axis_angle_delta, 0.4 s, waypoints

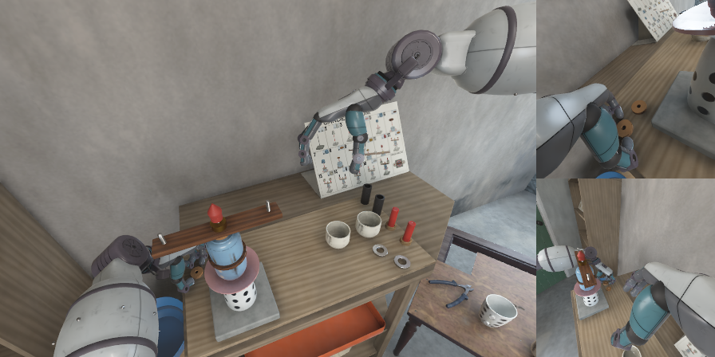R 689 -213 347, -20 38 -91, 88 47 0, 88, tips 21 3 153, 34 112 154, 9 112 154. L 875 131 11, -13 -11 -99, -62 78 0, 28, tips 25 -24 133, 24 -92 135, 9 -54 93. Camera 374 142 652, 69 -41 -59, -57 -82 -10

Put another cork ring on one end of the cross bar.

right position: 0.0 0.0 0.0; gripper: 8.9; thumb: 0.0 0.0 0.0; index: 0.0 0.0 0.0; middle: 0.0 0.0 0.0
left position: 0.0 0.0 -0.1; rotation: 0.54 -0.80 0.27 0.1; gripper: 2.2; thumb: 0.0 -0.4 0.0; index: 0.1 0.5 0.0; middle: 0.0 0.0 0.0
